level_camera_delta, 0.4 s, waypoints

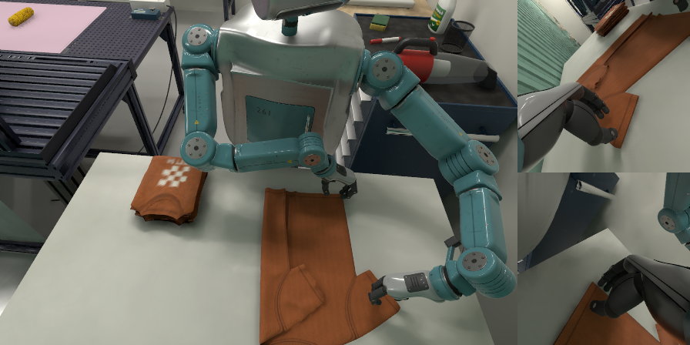R 239 716 521, 0 100 0, 100 0 -2, 30, tips 15 24 124, 21 69 125, 4 69 125. L 313 713 219, 1 100 0, 100 -1 -2, 32, tips 15 -24 124, 21 -70 126, 4 -70 126. Base. Camera 751, 1 77 64, 100 -1 0

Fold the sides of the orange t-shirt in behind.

R503518496500501500501t500500500i500500500m500501500 L499522502501500500501t500501500i500500500m500500500 B500500500
